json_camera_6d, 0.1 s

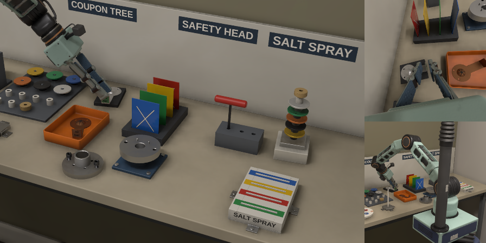R -219 -88 1523, 61 72 34, -14 51 -85, 22. Base. Camera 775, 3 -86 -52
{"arm": {"position": [-0.219, -0.088, 1.523], "rotation": [0.780, -0.472, -0.412, -0.137, 0.513, -0.847], "gripper": 0.022}, "base": [0.000, 0.000, 0.000]}

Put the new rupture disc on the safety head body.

{"arm": {"position": [-0.219, -0.079, 1.528], "rotation": [0.780, -0.471, -0.412, -0.138, 0.514, -0.847], "gripper": 0.022}, "base": [0.000, 0.000, 0.000]}
